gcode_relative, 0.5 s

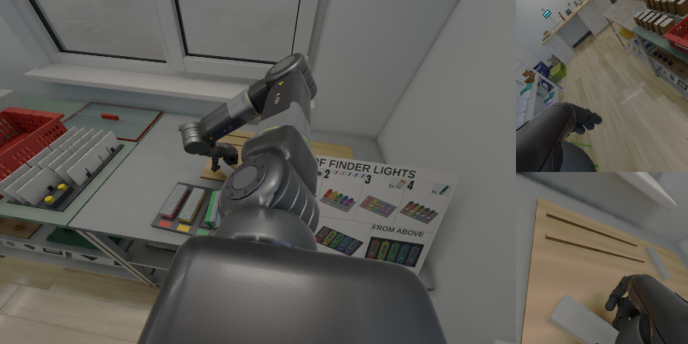R 209 -610 33, 0 0 -100, -59 -81 0, 27, tips 16 18 106, 16 76 107, 7 44 74, -10 40 66, -21 39 60. L 518 139 524, 0 0 -100, -100 0 0, 96, tips 15 12 123, 21 -106 124, 4 -106 125, -13 -107 122, -28 -104 102. Base. Head -81 47. Camera 23 -81 601, 7 -67 -74, -99 -15 4

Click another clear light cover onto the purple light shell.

T1 G91 G1 X-0.1 Y0.7 Z-9.8
